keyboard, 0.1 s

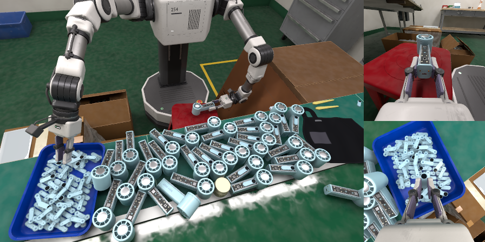R -334 565 263, -19 81 -56, -94 0 33, 13. L 221 881 766, -93 7 -36, -36 0 93, 26. Camera 1398, 5 80 59, 100 -6 0

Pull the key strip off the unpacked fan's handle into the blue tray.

R> f7 x13 L> f7 s1 x10
